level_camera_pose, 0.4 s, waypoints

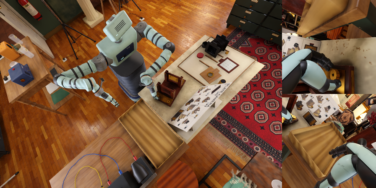R -363 783 319, 0 100 0, 77 0 -64, 81, tips 13 -10 103, 18 89 104, 3 90 105. L -66 989 424, 30 95 9, -26 -1 96, 32, tips 14 -17 105, 20 -61 106, 6 -62 105. Base. Camera 1037, -18 89 41, 98 20 0
R409696330500600500577500436081t500500500i500500500m500500500 L484747356530595509474499596032t500500500i500500500m500500500 B500500500

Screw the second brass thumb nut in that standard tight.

L483745355527595516453499588033t500501500i500500499m500499500
